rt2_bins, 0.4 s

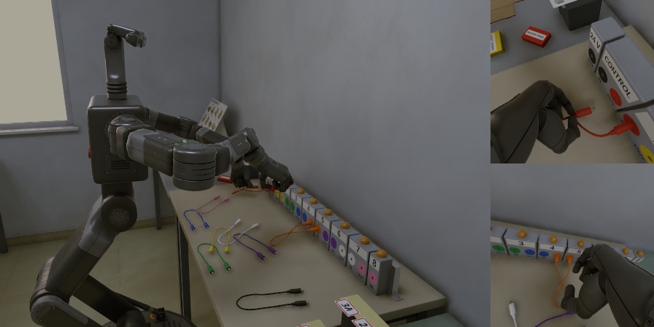R 466 -259 191, 10 30 -95, 94 -34 -1, 12, tips 17 28 106, 18 66 107, 7 44 74, -10 40 66, -21 39 60. L 525 148 37, 40 -34 -85, -1 -93 37, 0, tips 17 -38 107, 19 -55 108, 7 -45 64, -10 -43 57, -21 -41 52. Base. Camera -6 -1337 652, 31 90 -30, 95 -32 1

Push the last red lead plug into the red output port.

0 128 128 128 128 128 128 222 128 128 128 128 128 128 128 128 128 128 128 128 128 128 128 132 128 127 128 126 131 255 128 128 128 128 128 128 128 128 130 128 128 128 128 128 128 128 128 128
